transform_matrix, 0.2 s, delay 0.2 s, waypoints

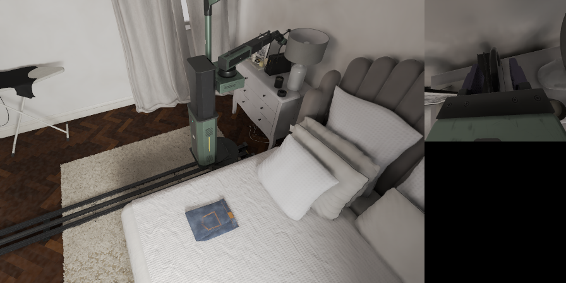R 842 245 703, 82 -7 -57, -8 -100 0, 52. Base. Camera -810 -1576 1756, 29 62 -73, 91 -42 0
matrix: 0.573 -0.079 0.816 0.842 -0.044 -0.997 -0.066 0.245 0.818 0.002 -0.575 0.703; gripper: 0.052
base: 0.000 0.000 0.000

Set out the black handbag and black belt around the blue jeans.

matrix: 0.571 -0.079 0.817 0.841 -0.045 -0.997 -0.066 0.246 0.820 0.001 -0.573 0.703; gripper: 0.012
